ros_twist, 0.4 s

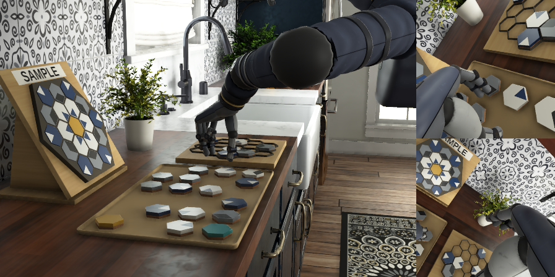R 440 35 1329, 0 0 -100, 100 0 0, 96, tips 15 -12 123, 21 106 124, 4 106 125, -13 107 122, -28 104 102. L 473 155 985, 1 0 -100, -84 54 -1, 56, tips 15 -12 124, 24 -82 126, 7 -82 126, -10 -40 66, -21 -39 60. Camera 148 1341 1283, 28 -94 -21, -96 -28 0

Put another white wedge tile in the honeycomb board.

right_twist: {linear: {x: 0.000, y: 0.001, z: 0.000}, angular: {x: 0.00, y: 0.00, z: 0.00}}
right_gripper: {position: 0.096}
right_thumb: {thumb_x: 0.000, thumb_y: 0.000, thumb_z: 0.000}
right_index: {index_x: 0.000, index_y: 0.000, index_z: 0.000}
right_middle: {middle_x: 0.000, middle_y: 0.000, middle_z: 0.000}
right_ring: {ring_x: 0.000, ring_y: 0.000, ring_z: 0.000}
right_little: {little_x: 0.000, little_y: 0.000, little_z: 0.000}
left_twist: {linear: {x: -0.020, y: 0.209, z: -0.023}, angular: {x: 0.00, y: 0.01, z: -0.07}}
left_gripper: {position: 0.056}
left_thumb: {thumb_x: 0.000, thumb_y: 0.000, thumb_z: 0.000}
left_index: {index_x: 0.000, index_y: 0.000, index_z: 0.000}
left_middle: {middle_x: 0.000, middle_y: 0.000, middle_z: 0.000}
left_ring: {ring_x: 0.000, ring_y: 0.000, ring_z: 0.000}
left_little: {little_x: 0.000, little_y: 0.000, little_z: 0.000}
